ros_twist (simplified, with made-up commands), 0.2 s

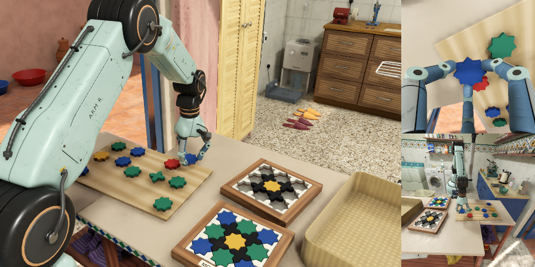R 566 24 72, 0 1 -100, -50 86 1, 45, tips 0 -30 146, 27 15 147, -26 15 146. Base. Camera -229 -378 641, 80 37 -48, 42 -91 0

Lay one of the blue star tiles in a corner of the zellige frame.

twist: {linear: {x: -0.018, y: -0.249, z: 0.000}, angular: {x: 0.01, y: -0.01, z: 0.08}}
gripper: {position: 0.030}
thumb: {thumb_x: 0.000, thumb_y: 0.000, thumb_z: 0.000}
index: {index_x: 0.000, index_y: 0.000, index_z: 0.000}
middle: {middle_x: 0.000, middle_y: 0.000, middle_z: 0.000}
cmd_vel: {linear: {x: 0.000, y: 0.000}, angular: {z: 0.00}}
